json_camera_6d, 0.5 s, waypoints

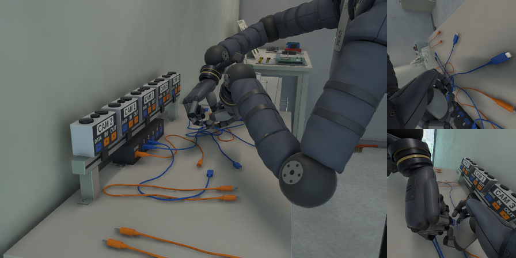R 37 -7 1058, 19 98 2, -75 15 -65, 16, tips 17 25 106, 17 68 108, 7 44 72, -10 42 61, -21 39 57. L 46 -4 1049, -68 50 55, -63 0 -78, 0, tips 17 -37 106, 19 -54 108, 6 -45 66, -10 -42 59, -22 -40 53. Base. Camera 397, 1 -95 -31
{"right": {"position": [0.037, -0.007, 1.058], "rotation": [0.637, -0.107, -0.763, -0.748, 0.153, -0.646], "gripper": 0.016, "thumb": [0.017, 0.025, 0.106], "index": [0.017, 0.068, 0.108], "middle": [0.007, 0.044, 0.072], "ring": [-0.010, 0.042, 0.061], "little": [-0.021, 0.039, 0.057]}, "left": {"position": [0.046, -0.004, 1.049], "rotation": [0.384, 0.868, -0.314, -0.629, -0.003, -0.777], "gripper": 0.000, "thumb": [0.017, -0.037, 0.106], "index": [0.019, -0.054, 0.108], "middle": [0.006, -0.045, 0.066], "ring": [-0.010, -0.042, 0.059], "little": [-0.022, -0.040, 0.053]}, "base": [0.000, 0.000, 0.000]}

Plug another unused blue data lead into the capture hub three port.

{"right": {"position": [0.039, -0.034, 1.081], "rotation": [0.675, -0.101, -0.731, -0.714, 0.161, -0.682], "gripper": 0.016, "thumb": [0.017, 0.025, 0.106], "index": [0.017, 0.068, 0.108], "middle": [0.007, 0.044, 0.073], "ring": [-0.010, 0.042, 0.065], "little": [-0.021, 0.039, 0.059]}, "left": {"position": [0.046, -0.004, 1.049], "rotation": [0.384, 0.868, -0.314, -0.629, -0.003, -0.777], "gripper": 0.000, "thumb": [0.018, -0.040, 0.105], "index": [0.019, -0.051, 0.106], "middle": [0.006, -0.044, 0.067], "ring": [-0.010, -0.042, 0.059], "little": [-0.021, -0.040, 0.053]}, "base": [0.000, 0.000, 0.000]}
